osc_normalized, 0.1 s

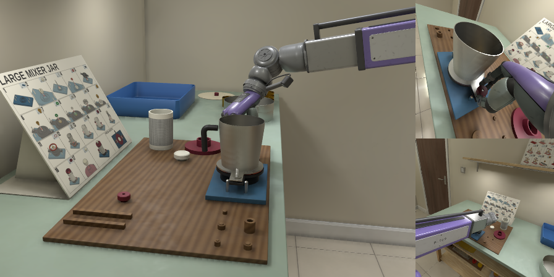R 651 -74 80, -11 15 -98, 84 55 -1, 20, tips 14 29 121, 24 65 123, 6 64 122, -8 30 74, -17 31 66. Base. Camera 707 933 406, 3 -95 -30, -100 -4 2

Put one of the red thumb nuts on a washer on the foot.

[-0.003, 0.001, -0.001, 0.000, 0.002, -0.298, 0.88, 0.000, 0.000, 0.000, 0.000, 0.000, 0.000, 0.000, 0.000, 0.000, 0.000, 0.000, 0.000, -0.005, 0.000, -0.006, 0.000, 0.000, 0.000]
